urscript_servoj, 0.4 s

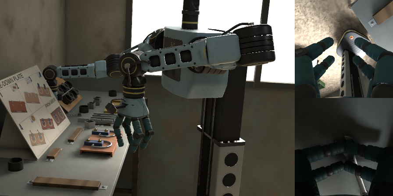R joints 44 44 -31 48 52 -85 98, 526 -493 -3, 0 0 -100, -32 -95 0, 0, tips 19 -5 109, 19 6 109, -19 6 109, -19 -6 109. L joints 3 105 -9 132 98 -76 158, 340 336 171, 0 1 -100, 47 -88 -1, 33, tips 19 25 131, 19 -25 131, -19 -25 131, -19 25 131. Torso joints 754. Base. Camera 591 1291 546, -28 -93 -24, -96 28 4
servoj([0.7701, 0.7662, -0.5341, 0.8450, 0.9063, -1.4811, 1.7065]) # right
rq_move(255) # right
set_thumb([0.019, -0.005, 0.109]) # right
set_index([0.019, 0.006, 0.109]) # right
set_middle([-0.019, 0.006, 0.109]) # right
set_ring([-0.019, -0.006, 0.109]) # right
servoj([0.0591, 1.8376, -0.1548, 2.3118, 1.7033, -1.3326, 2.7578]) # left
rq_move(179) # left
set_thumb([0.019, 0.025, 0.131]) # left
set_index([0.019, -0.025, 0.131]) # left
set_middle([-0.019, -0.025, 0.131]) # left
set_ring([-0.019, 0.025, 0.131]) # left
set_torso([0.754])
set_base([0.000, 0.000, 0.0000])

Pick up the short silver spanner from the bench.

servoj([0.7366, 0.7725, -0.5439, 0.9233, 0.9184, -1.4929, 1.6427]) # right
set_thumb([0.019, -0.003, 0.107]) # right
set_index([0.019, 0.001, 0.106]) # right
set_middle([-0.019, 0.002, 0.106]) # right
set_ring([-0.019, -0.003, 0.106]) # right
servoj([0.0560, 1.8364, -0.1505, 2.3111, 1.7033, -1.3344, 2.7583]) # left
set_thumb([0.019, 0.024, 0.131]) # left
set_middle([-0.019, -0.026, 0.131]) # left
set_base([0.000, 0.000, 0.0004])
